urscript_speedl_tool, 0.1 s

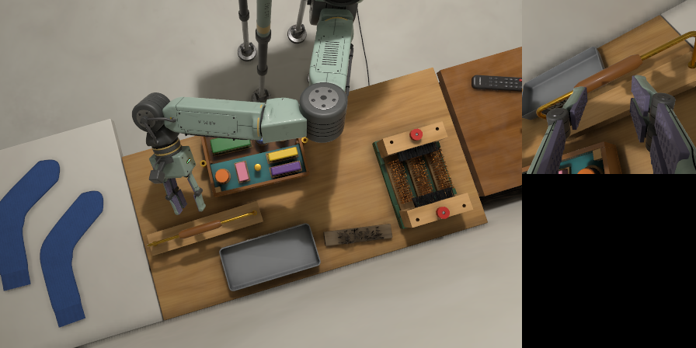R -175 966 29, 23 58 -78, -93 38 0, 48. Base. Camera 1923, 0 99 11, 100 0 0

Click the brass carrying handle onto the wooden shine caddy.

speedl(in_tool([0.009, 0.001, 0.056, 0.01, -0.07, 1.61]), a=5)
rq_move(154)
set_base([0.000, 0.000, 0.00])
